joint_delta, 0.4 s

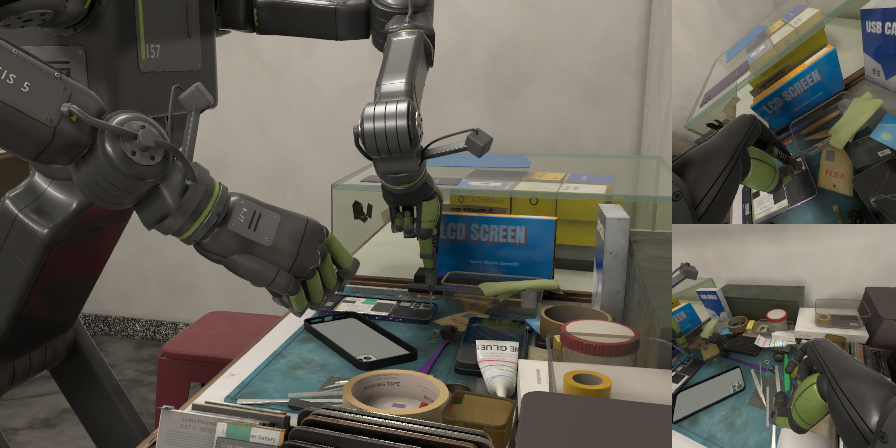R joints 107 86 -147 124 33 -6 90, 370 -243 136, 0 65 -76, 100 0 0, 16, tips 17 25 107, 17 69 108, 6 44 74, -10 40 66, -21 39 59. L joints 85 6 -117 88 -101 101 -2, 430 91 85, 8 5 -100, 2 -100 -5, 1, tips 17 -34 124, 16 -56 126, 6 -45 62, -10 -44 55, -20 -38 54. Torso joints 448. Base. Camera 609 -901 349, -29 93 -21, 95 30 -1

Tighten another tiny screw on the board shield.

R500499500500500500500501t500499500i500501500m500500499l500500500 L523515464578424460428499t501482494i504519492r500500500l501500500 B500500500
